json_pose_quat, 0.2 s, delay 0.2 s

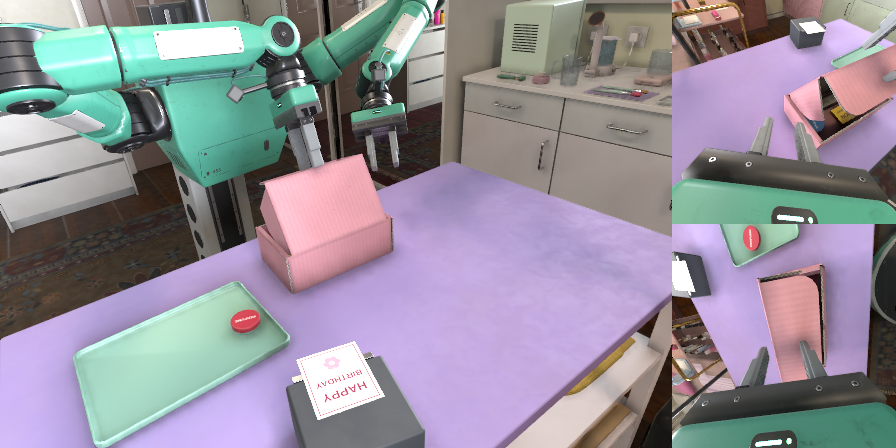R 538 -64 990, 38 -5 -93, -92 14 -38, 46. L 556 104 940, 63 -50 -59, -69 -71 -14, 32. Base. Camera 1147 -478 1276, -69 52 -49, 64 77 -8
{"right": {"position": [0.538, -0.064, 0.990], "rotation": [0.129, -0.642, 0.742, -0.144], "gripper": 0.046}, "left": {"position": [0.556, 0.104, 0.940], "rotation": [0.111, 0.812, -0.366, 0.440], "gripper": 0.032}, "base": [0.000, 0.000, 0.000]}

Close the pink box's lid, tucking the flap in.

{"right": {"position": [0.538, -0.064, 0.989]}, "left": {"position": [0.571, 0.105, 0.940], "rotation": [0.123, 0.806, -0.416, 0.402]}}
